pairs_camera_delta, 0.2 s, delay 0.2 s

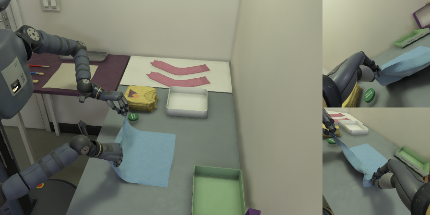R -199 206 1293, -5 56 83, 95 -22 20, 0, tips 14 37 126, 22 51 126, 4 52 128, -13 47 122, -28 49 109. L -176 27 1479, 51 80 32, -83 37 40, 0, tips 15 -39 125, 22 -50 126, 4 -49 126, -13 -47 122, -28 -49 110. Base. Camera 1042, 1 -80 -60

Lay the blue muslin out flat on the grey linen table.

R: position x=-7 y=+7 z=+5 rotation rx=-0.5 ry=-0.8 rz=-0.1 thumb thumb_x=+3 thumb_y=+28 thumb_z=-11 index index_x=-3 index_y=-13 index_z=-6 middle middle_x=+1 middle_y=-11 middle_z=-6 ring ring_x=+0 ring_y=+0 ring_z=+0 little little_x=+0 little_y=+0 little_z=+0 | L: position x=-8 y=+6 z=+6 rotation rx=-0.5 ry=+0.3 rz=-0.4 thumb thumb_x=+2 thumb_y=-21 thumb_z=-8 index index_x=-2 index_y=+11 index_z=-4 middle middle_x=+1 middle_y=+6 middle_z=-3 ring ring_x=+0 ring_y=+0 ring_z=+0 little little_x=+0 little_y=-1 little_z=+0 | base forward=+0 left=+0 turn_left=+0.0
